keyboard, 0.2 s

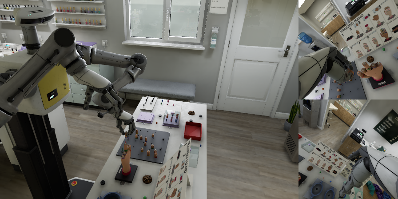R -155 379 608, 0 100 0, 97 0 -24, 104, tips 9 -10 133, 25 112 135, 7 113 135, -11 113 131. L -118 721 900, 2 100 3, -100 1 9, 9, tips 16 -36 134, 26 -59 136, 7 -64 135, -11 -45 63. Base. Camera 951, 1 49 87, 100 -1 0

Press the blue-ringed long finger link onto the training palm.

L> a2 r28 s34 e9 x9 ring 0 0 1
